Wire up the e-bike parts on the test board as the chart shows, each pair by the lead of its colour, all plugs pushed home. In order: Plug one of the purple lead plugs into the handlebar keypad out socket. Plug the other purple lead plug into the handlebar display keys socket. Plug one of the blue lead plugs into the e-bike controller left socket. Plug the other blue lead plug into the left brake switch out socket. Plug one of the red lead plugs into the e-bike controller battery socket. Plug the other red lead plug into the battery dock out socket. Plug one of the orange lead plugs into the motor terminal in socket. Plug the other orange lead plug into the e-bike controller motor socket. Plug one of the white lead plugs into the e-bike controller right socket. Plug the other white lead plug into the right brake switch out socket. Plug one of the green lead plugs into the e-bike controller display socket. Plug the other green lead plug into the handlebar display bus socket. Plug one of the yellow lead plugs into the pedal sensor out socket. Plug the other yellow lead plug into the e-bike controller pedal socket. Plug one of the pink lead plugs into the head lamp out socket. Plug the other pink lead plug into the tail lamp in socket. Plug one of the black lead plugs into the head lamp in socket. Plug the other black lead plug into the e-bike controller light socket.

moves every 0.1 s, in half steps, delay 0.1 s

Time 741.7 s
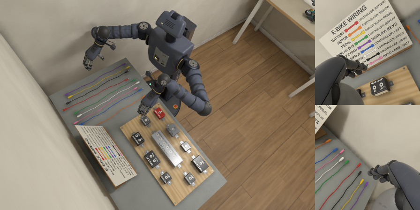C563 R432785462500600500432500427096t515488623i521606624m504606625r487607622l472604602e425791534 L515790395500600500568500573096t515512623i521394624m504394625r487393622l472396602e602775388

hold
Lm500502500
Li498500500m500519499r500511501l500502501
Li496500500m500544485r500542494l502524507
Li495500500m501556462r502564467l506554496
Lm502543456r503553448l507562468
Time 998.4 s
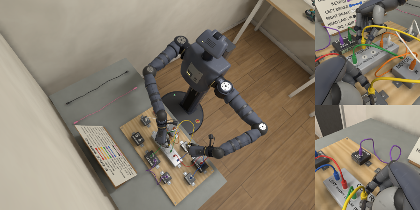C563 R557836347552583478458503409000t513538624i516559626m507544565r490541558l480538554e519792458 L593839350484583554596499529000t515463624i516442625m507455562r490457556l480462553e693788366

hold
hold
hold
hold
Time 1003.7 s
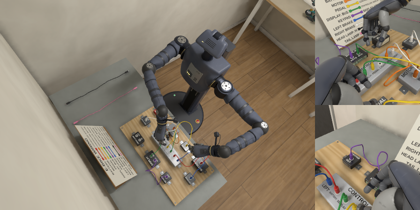C563 R552823350547586480450507414011t515529624i515565625m506543574r490540566l479539559e519783459 L594820344484588545597505525010t515471624i515435626m506457574r490460566l478461560e694786366

R488420521521516506500e523430492 L464406493482508502500
R489422531523516507500 L447418499480510503500
R489426542526518508500e516462499 L434432503476510504500e441482467
R490436552526520508500e519440506 L422448507476512504500e438478466
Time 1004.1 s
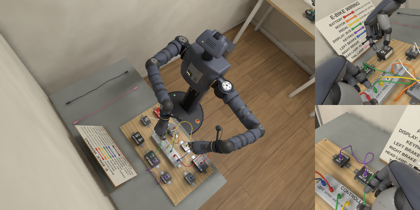C563 R550806355541591489439518423011t515529624i515565625m506543574r490540566l479539559e523769457 L587800342485593533598510518010t515471624i515435626m506457574r490460566l478461560e685785360

R490450558528522508500 L415458510476512504500
R492458566528522509500 L412474515474510504500
R497468568528520508500 L410486515475510506500
R499478572528520508500 L408498516475510506500
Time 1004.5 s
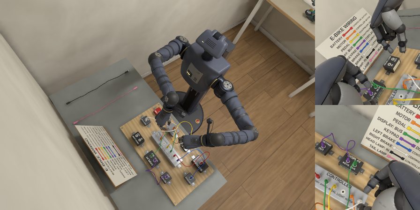C563 R548796365535594499428527436011t515529624i515565625m506543574r490540566l479539559e526758459 L572791343485597519599514508010t515471624i515435626m506457574r490460566l478461560e670781354

R498490575528520508500 L406506516474510504500
R498506577528522509500 L407516518474512504500
R500520576528520509500e494484515 L408522520474512504500
R501524567525518506500e494488513 L418522519478510505500
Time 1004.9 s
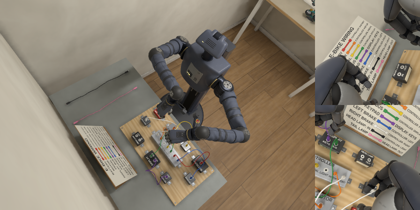C563 R547792384530594514416533456011t515529624i515565625m506543574r490540566l479539559e526752463 L549792346482598500598518496010t515471624i515435626m506457574r490460566l478461560e655779350

R503520558523516505500 L429516515480508504500
R503512546518512504500 L447510511485506505500
R502506531511508503500 L463504508491504503500
R501502516507504502500 L482502504494502502500
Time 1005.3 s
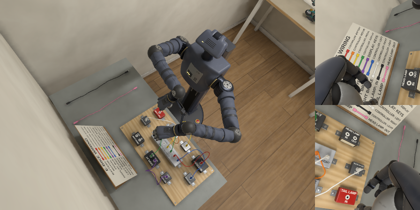C563 R548796397528592526411535472011t515529624i515565625m506543574r490540566l479539559e524750465 L533796350478597487597520487010t515471624i515435626m506457574r490460566l478461560e642779350

hold
L501500502
hold
hold
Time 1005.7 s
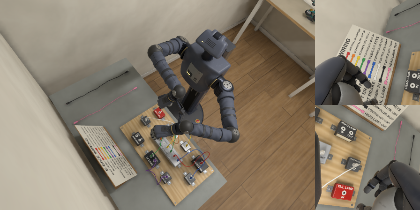C563 R548796399528592528410535475011t515529624i515565625m506543574r490540566l479539559e524750466 L531796350478596485597520485010t515471624i515435626m506457574r490460566l478461560e640779350

hold
L500500500 B500500497
B500500487
B500500470
R497500503 L497500503 B500500454
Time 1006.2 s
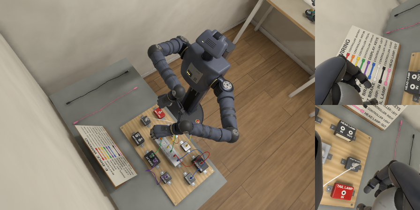C563 R547796400528592528409535476011t515529624i515565625m506543574r490540566l479539559e524750467 L530796351477596485597520484010t515471624i515435626m506457574r490460566l478461560e638779350

L494500506e498492501 B500500441
R496498506 L494500506 B500500434
B500500431
R501500502500502500500 B500500435
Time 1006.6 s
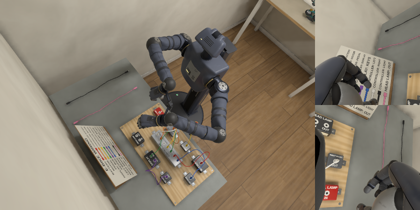C563 R533796413533592523407535491011t515529624i515565625m506543574r490540566l479539559e522749483 L508796368475596489593520468010t515471624i515435626m506457574r490460566l478461560e616778349

L502498499 B500500443
R502500499500500500500 B500500456
L503498497 B500500472
R503500497 B502500489
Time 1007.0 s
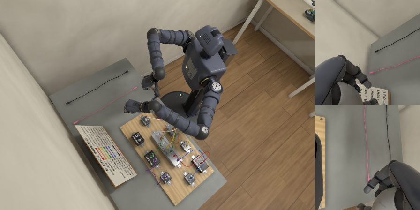C563 R522796430536592517407535508011t515529624i515565625m506543574r490540566l479539559e523749501 L489796390474596493586520453010t515471624i515435626m506457574r490460566l478461560e593778352

R504500494 L504498494 B510500501
B524500506
R494502496 B539500508
B551500509
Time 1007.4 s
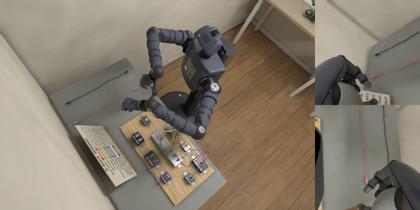C563 R519796430536592516407535509011t515529624i515565625m506543574r490540566l479539559e519750500 L486795390473596493585521452010t515471624i515435626m506457574r490460566l478461560e587778351

B556501511
B555501511
B548500509
B537500506
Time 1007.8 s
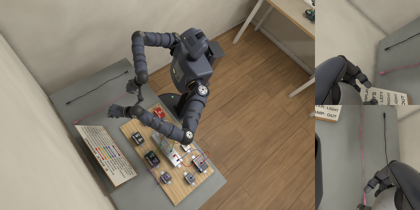C563 R497797419536592517407536506011t515529624i515565625m506543574r490540566l479539559e497750489 L465796378474596493587520455010t515471624i515435626m506457574r490460566l478461560e570778343

L506496504 B522500505
hold
hold
hold
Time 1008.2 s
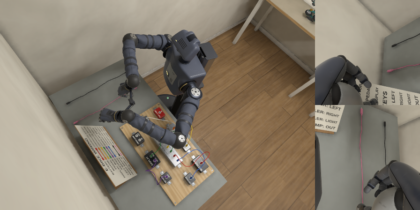C563 R487797414536592518407536505011t515529624i515565625m506543574r490540566l479539559e487750485 L456796372474596493588520456010t515471624i515435626m506457574r490460566l478461560e561778339

hold
hold
R496512514506506500500 L478514505494502502500
R503524533515512499500 L463522515487506506500
